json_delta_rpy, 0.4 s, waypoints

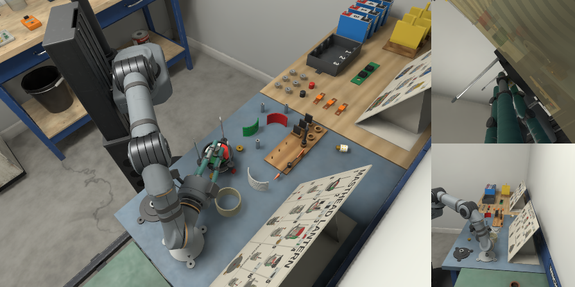R 246 -334 934, 56 83 0, -1 0 -100, 26. Base. Camera 193 -894 1667, 6 62 -78, 96 -25 -12

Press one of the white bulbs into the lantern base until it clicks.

{"arm": {"position": {"x": 0.0, "y": -0.1, "z": 1.9}, "rotation": {"roll": 0.4, "pitch": -0.1, "yaw": 0.0}, "grip": 0.32}, "base": {"forward": -0.2, "left": -0.1, "turn_left": 0.0}}
